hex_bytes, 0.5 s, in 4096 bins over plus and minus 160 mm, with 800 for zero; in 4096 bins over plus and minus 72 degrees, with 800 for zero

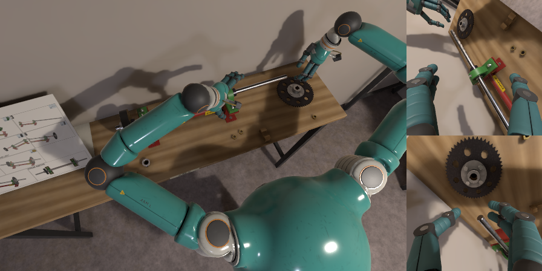R 400 706 616, -23 97 6, -16 2 -99, 49, tips 0 -34 146, 12 33 147, -12 33 147. L 100 630 437, 48 71 52, -30 69 -66, 126, tips 0 75 146, 12 -74 147, -12 -74 147. Base. Camera 841, 1 91 42, 100 -1 0

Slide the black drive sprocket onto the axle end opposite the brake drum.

95F7658077FD7CA8809B1800800800800800800800800800800800800800800800000800800800800800800800800800800800800
